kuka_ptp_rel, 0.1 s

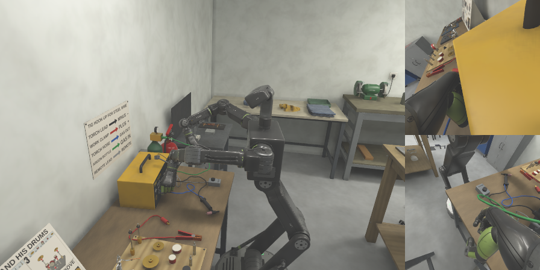R joints 106 48 -124 82 -53 88 94, 415 -322 116, -18 -37 -91, -47 85 -25, 15, tips 17 26 107, 17 69 108, 6 43 74, -10 40 66, -21 39 60. L joints 93 4 -119 69 -101 94 -19, 553 103 49, 20 0 -98, 1 -100 0, 1, tips 16 -35 106, 18 -56 109, 6 -45 63, -10 -44 56, -22 -42 51. Torso joints 458. Base. Camera 178 1378 947, 11 -92 -38, -99 -12 1

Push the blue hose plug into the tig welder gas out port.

R: PTP_REL {A1 -0.06, A2 -0.05, A3 0.00, A4 -0.13, A5 0.02, A6 0.03, A7 -0.08}
R: GRIP(15.4)
L: PTP_REL {A1 -0.17, A2 -0.29, A3 -0.01, A4 -0.50, A5 0.00, A6 -0.04, A7 -0.17}
L: GRIP(0.0)
